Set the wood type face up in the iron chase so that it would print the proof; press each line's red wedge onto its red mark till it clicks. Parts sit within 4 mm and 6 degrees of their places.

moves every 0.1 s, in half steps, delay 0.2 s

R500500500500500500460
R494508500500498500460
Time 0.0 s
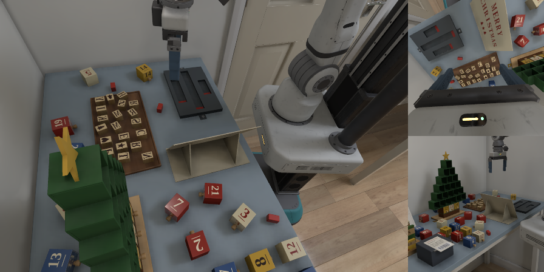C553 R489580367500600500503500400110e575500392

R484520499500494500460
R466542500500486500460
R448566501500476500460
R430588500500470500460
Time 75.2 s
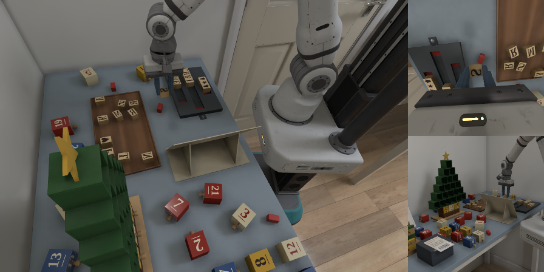C553 R482631400500600500405500470029e551507399

R570526580502498498500
R551524561
R532518540
R515508519
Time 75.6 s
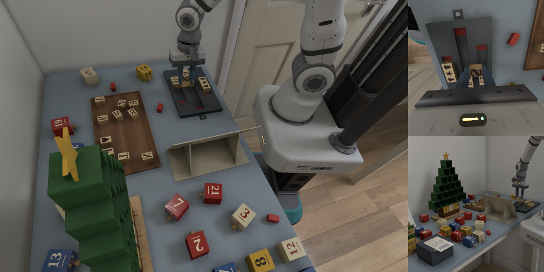C553 R498635418500600499405499468029e556505405

hold
hold
hold
R500512500
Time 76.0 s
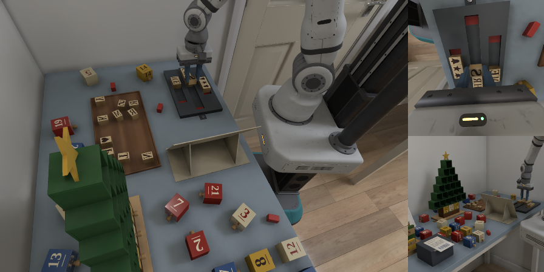C553 R501637421500600500405500468029e556505406

R500522500
R500528500
R500526500
R502522500
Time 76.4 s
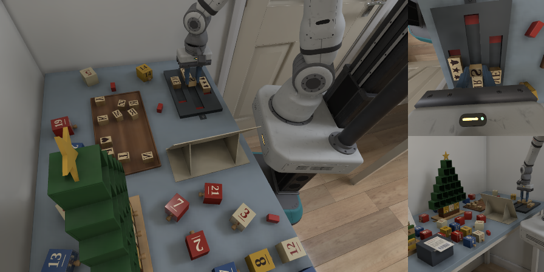C553 R501640421500600500405500468029e553507407

R500518500
R500512502
R498508504
R498504506
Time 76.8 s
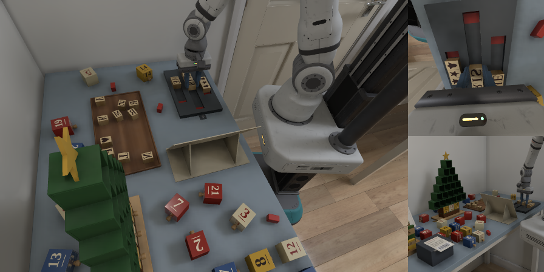C553 R501644421500600500405500468029e550508408

hold
hold
hold
R500500500500500500510
R500500500500500500507
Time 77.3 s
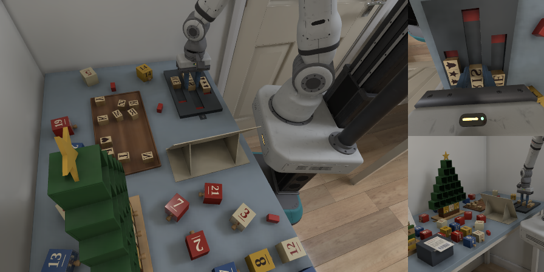C553 R500645422500600500405500468029e549509408

hold
hold
R500494500
R500486500
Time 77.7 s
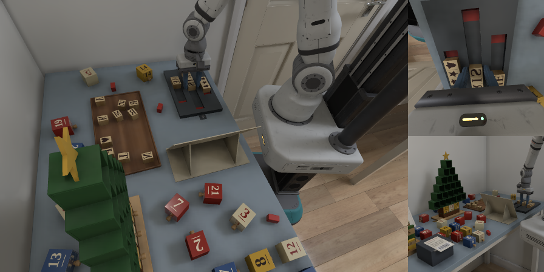C553 R500645422500600500405500468036e549509408

R498472496500498500500
R495458490500494500500
R484454471500484500500
R469460446500468500500
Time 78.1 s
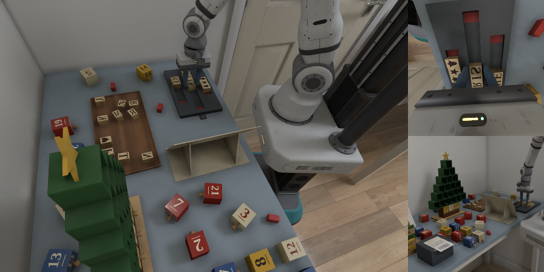C553 R500640421500600500406500467036e553507407

R455472417500454500500
R442486397500442500500
R436496384500434500494
R435500380500430500500
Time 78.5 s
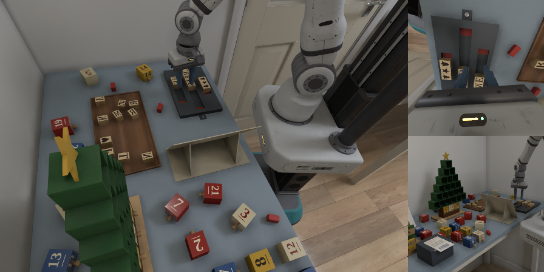C553 R492634406500600500419500441036e554506400

R433500380498432500500
R433500380498432500500
R433502380498432500500
R433502378498430500500
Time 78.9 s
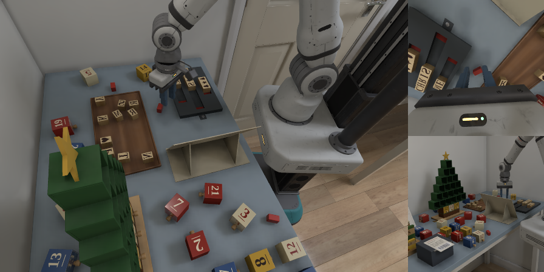C553 R478633382500600500455501411030e545510391

R433504380498432500500
R433508380498434500500
R436516386498440502500
R442522397500452502500
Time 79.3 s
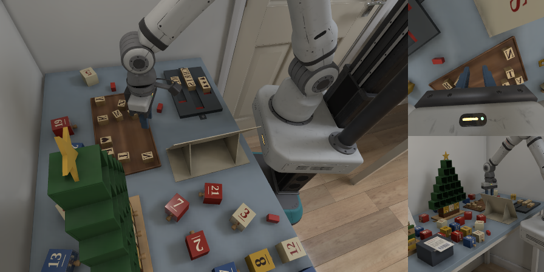C553 R465634358501600500501500400030e534518379

R453524417500468502500
R467522442498484500500
R484514469
R493506490
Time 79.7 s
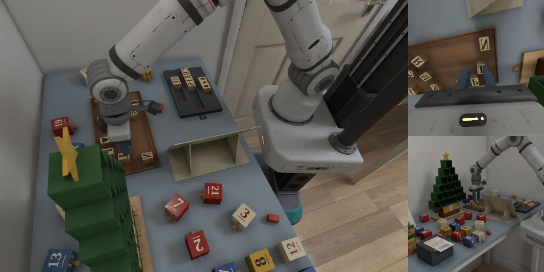C553 R455638341500600500526500403030e526528370

hold
R500500500
hold
hold
R502510502
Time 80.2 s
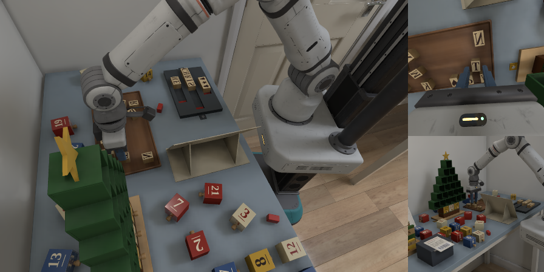C553 R454639339500600500526500403030e525529369

R502522502
R500528502
R500526500
R500518500
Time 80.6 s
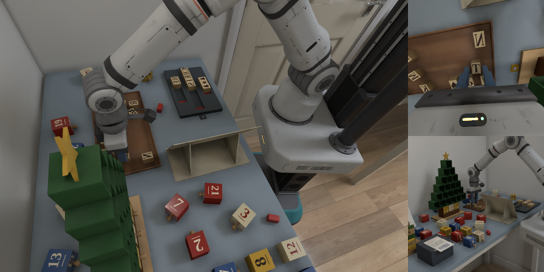C553 R454643340500600500526499403030e524530369

R502510500500500500470
R500504500
hold
hold
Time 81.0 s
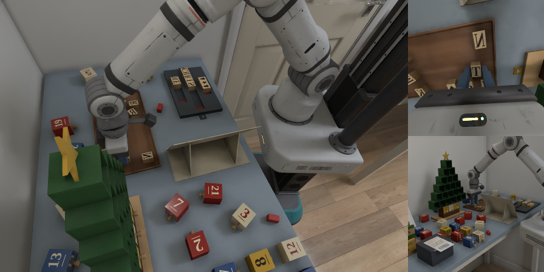C553 R454645340500600500526499403022e523531368

R500500500
R500492500
R500482500
R500466500
R502452502500502500500
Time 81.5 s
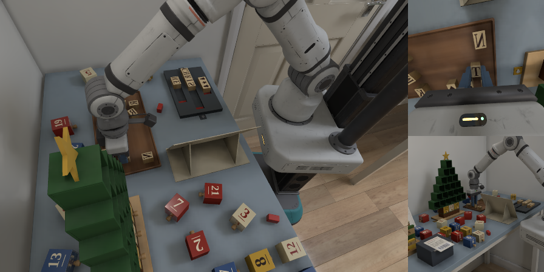C553 R454645340500600500526499403021e524531369

R507446512500514500500
R517448525502532500500
R530460544502556500500
R539474558500576500500
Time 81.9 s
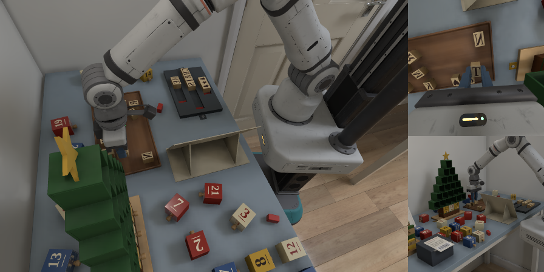C553 R455635341500600500520500402021e528525371

R546488571500590500500
R550496575500596500500
R550500575500600500500
R552500577500600500500
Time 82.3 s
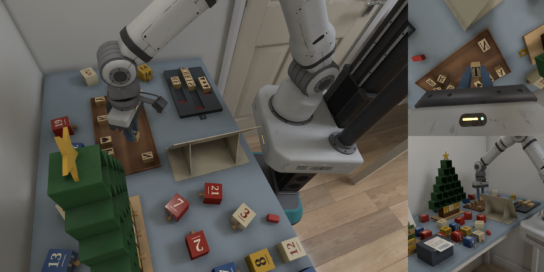C553 R463631353500600500467500406021e536517378

R552498577500600498500
R552498577500600498500
R550500577500600500500
R550500577502600500500
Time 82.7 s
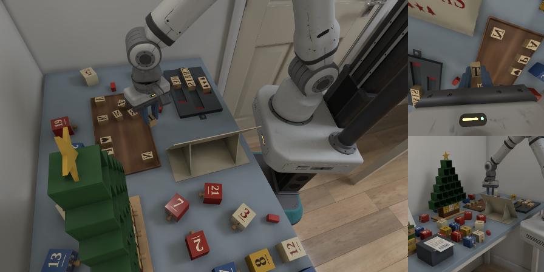C553 R474631368500600500414500449021e543512386

R550498577502600500500
R552498577500600498500
R552500577500600500500
R552502577500600500500
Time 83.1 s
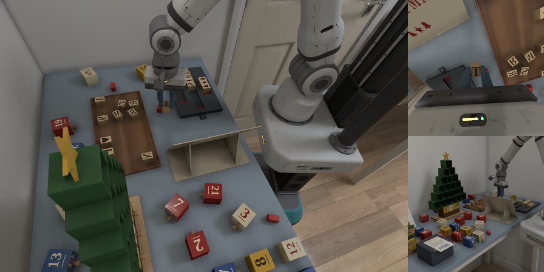C553 R484631384500600500401500517021e551507393

R552506579502598500500
R552512579502594498500
R550520575502578498500
R544524569500560500500
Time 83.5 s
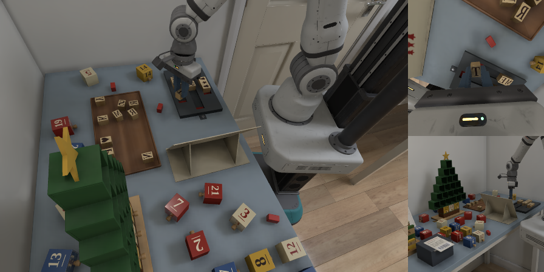C553 R494632400500600500435500576021e558505399

R535522552500536500500
R524516535502518500500
R511508517
R504502506
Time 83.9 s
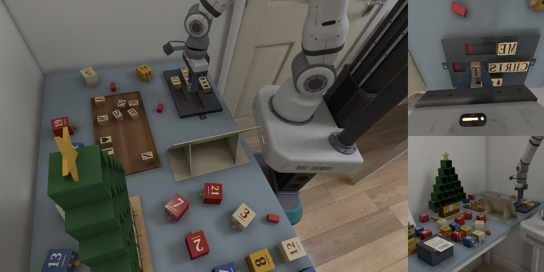C553 R502636412500600499467501594021e559504403

hold
R500500500
hold
R500506500
R500516500
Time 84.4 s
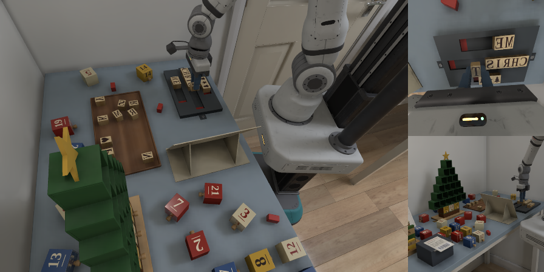C553 R503637414500600500468500595021e559504403

R500526500
R500526500
R500524500
R500520500
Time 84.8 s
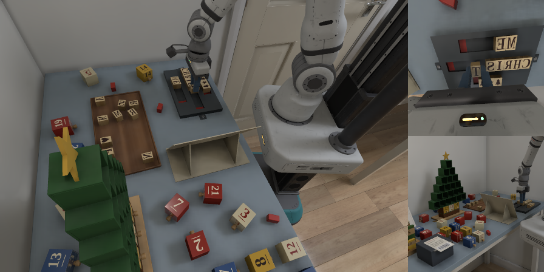C553 R503641414500600500468500595021e555506404

R500516500
R498510502
R498506504
hold
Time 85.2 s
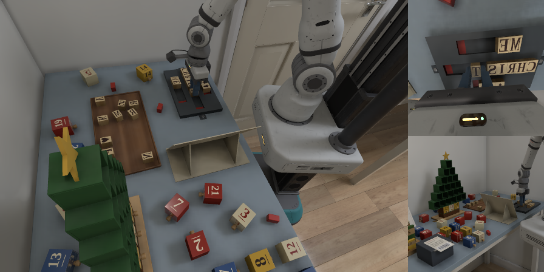C553 R503645414500600500468500595021e552507404

hold
hold
R500500500500500500510
R500500500500500500505
hold
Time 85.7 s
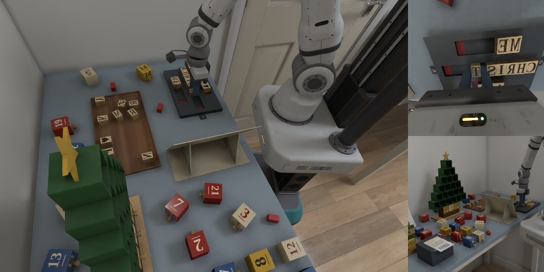C553 R503645414500600500468500595021e551507405

hold
R502494500
R502488500
R498476498
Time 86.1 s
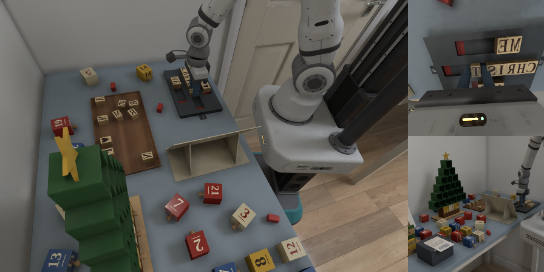C553 R503645414500600500468500595026e551507404

R492464496500498500500
R479456489500496500500
R459458478500492500500
R434468462500488500500
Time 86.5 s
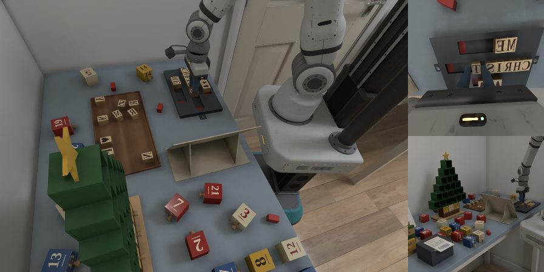C553 R501638413500600500467499594026e556505403

R411482449500484500500
R397494442498482500512
R391498438498482500500
R389500438500482500500
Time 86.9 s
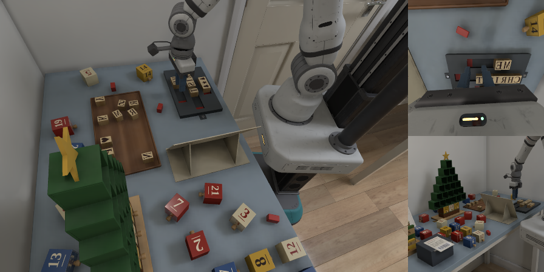C553 R485634404500600500458500591026e549508400

R389500436500482500500
R391504438500482500500
R391510438498482502500
R399516442498484502500
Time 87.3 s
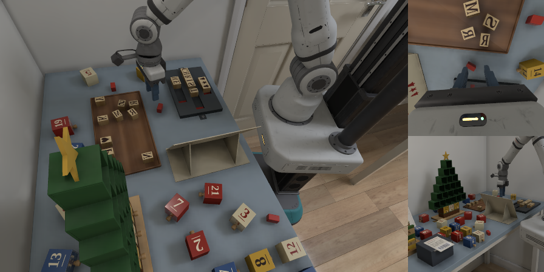C553 R463634391501600501447500584038e534516394

R409524449500486502500
R428524460500490500500
R452518471
R473510484
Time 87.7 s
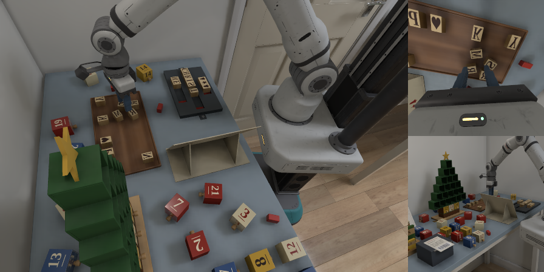C553 R444638381501600501438500579038e521528389

hold
hold
hold
hold
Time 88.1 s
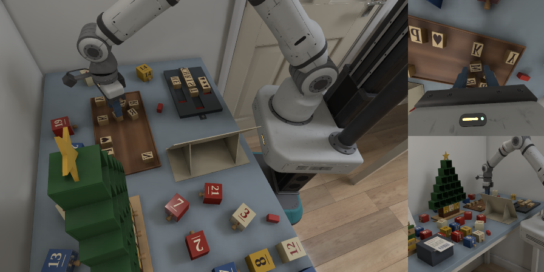C553 R441639379501600500438500578038e518531388

hold
R500510500
R500520498
R500528498
R500524500
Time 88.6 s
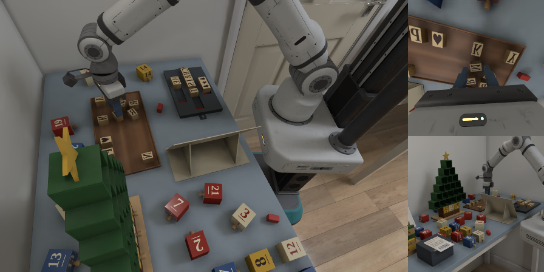C553 R441640379500600500438500578038e518531388

R500518500
R500510500500500502462
hold
hold
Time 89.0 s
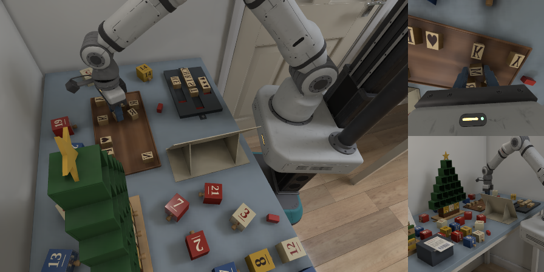C553 R441645379500600500438500578038e516533388

hold
R500498500
R500492500
R500482500
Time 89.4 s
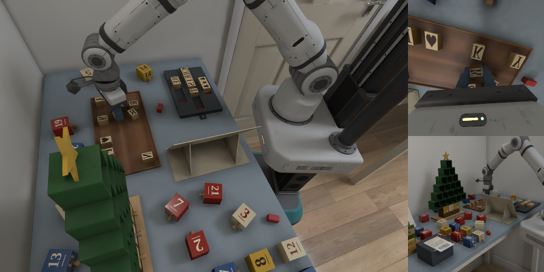C553 R441645379500600500438500578029e516533388

R500464500
R504450502500496500500
R520446509500488500500
R541450518500476498500
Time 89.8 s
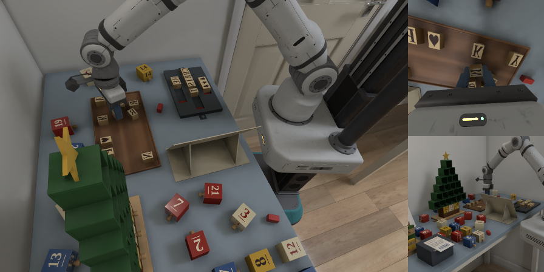C553 R441640379499600500438500578029e519530388

R570462532500460498500
R594476543500446498500
R611490552500436500500
R617496555500430500500
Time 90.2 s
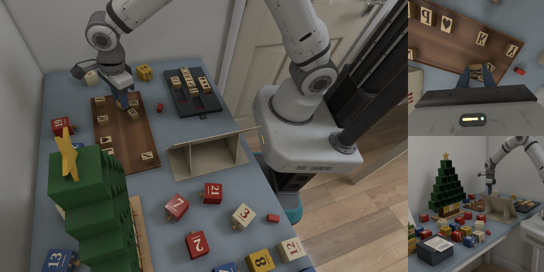C553 R451632383500600500423500564029e530520391

R621500555500428498500
R621500555500428498500
R621506555500430498500
R619510553500432500500
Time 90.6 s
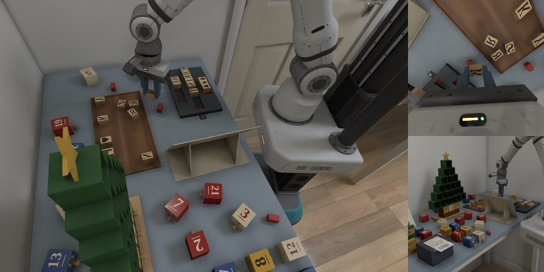C553 R474631394500600500402500521029e546510396

R609520548502442498500
R594524543502456498500
R568524532500472498500
R543516520500486500500
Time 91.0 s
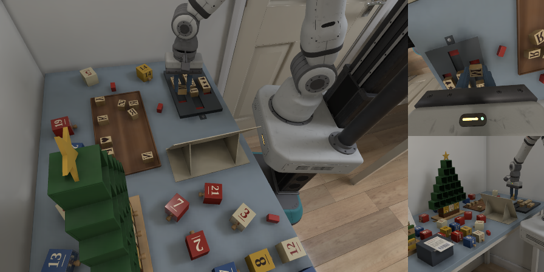C553 R497634404500600500403500477029e558504400

R520508509
hold
R500500500
hold
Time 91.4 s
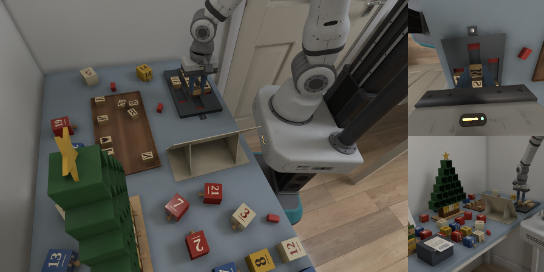C553 R505637408500600500405500468029e560504401

hold
R502512500
R502522500
R502528500
R500524500
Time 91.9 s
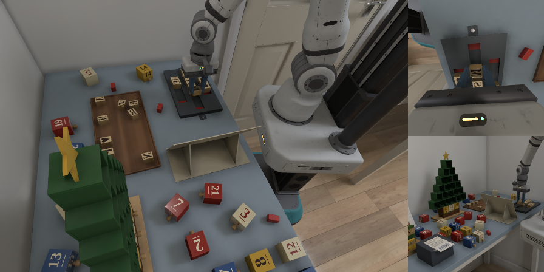C553 R505639408500600500405500468029e558504401

R500522500
R500518502
R498514506
R495508512
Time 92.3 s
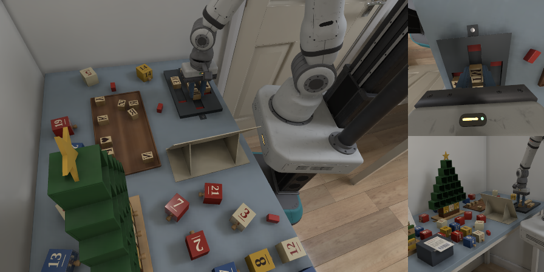C553 R505644408500600500405500468029e554506402

R493504518
R493500520
R497500514
hold
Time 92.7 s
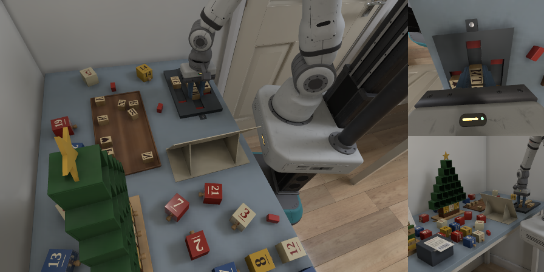C553 R504645411500600500405500468029e552507403

hold
R500500500500500500510
R500500500500500500507
hold
hold
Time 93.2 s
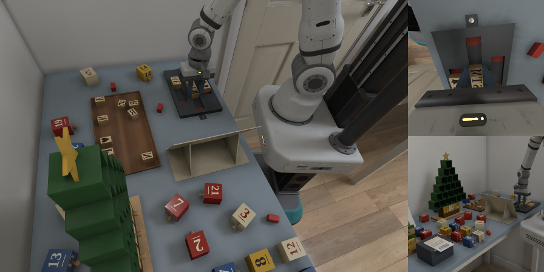C553 R504645411500600500405500468034e552507403

R500498500
R500490500
R500480498500498500500
R496464494500492500500
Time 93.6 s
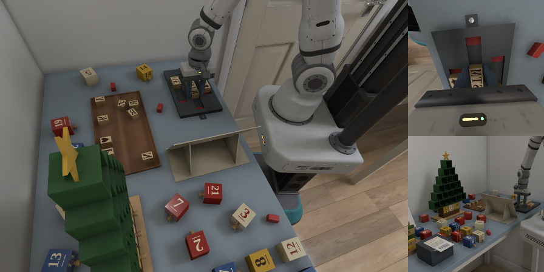C553 R504645411500600500405500468036e552507403

R489454485500482500500
R474454466500460500500
R463464448500436500500
R450480429500414500500
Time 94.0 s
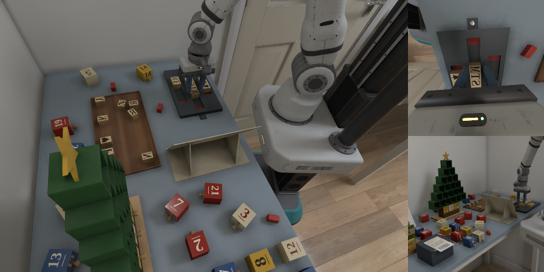C553 R503637409499600500408500460036e558504401

R442492419500400500503
R439500414500394498500
R437502412500394500500
R437500412498394500500
